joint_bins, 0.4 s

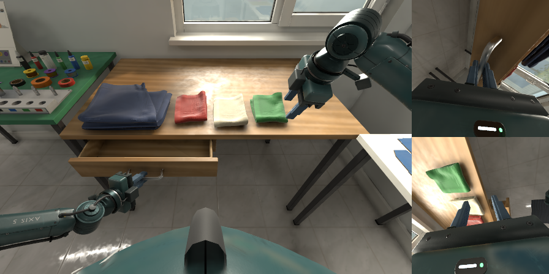R joints 71 49 -54 107 70 -98 -36, 511 -232 939, 35 6 -94, -93 10 -34, 50. L joints 42 63 -96 111 -45 -35 33, 447 220 679, 82 -34 -45, 48 1 87, 12. Torso joints 299. Base. Head 0 46. Camera 110 0 1228, 70 0 -72, 0 -100 0

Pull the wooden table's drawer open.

128 128 128 128 128 128 128 116 124 131 128 133 124 124 129 14 128 128 128 128 128 128
